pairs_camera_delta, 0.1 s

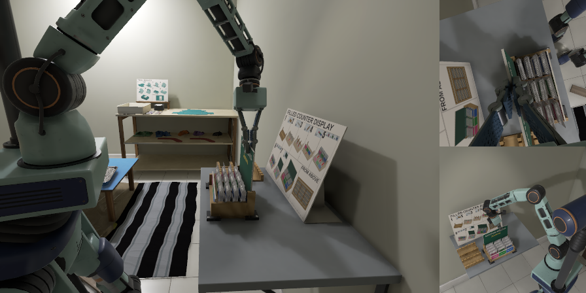R 93 3 689, 0 100 -3, -100 0 -8, 3. Base. Camera 400, 3 -96 -28

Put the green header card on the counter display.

position x=+0 y=+17 z=+5 rotation rx=+0.2 ry=-0.1 rz=-0.1 grip=-3 | base forward=+0 left=+0 turn_left=+0.0
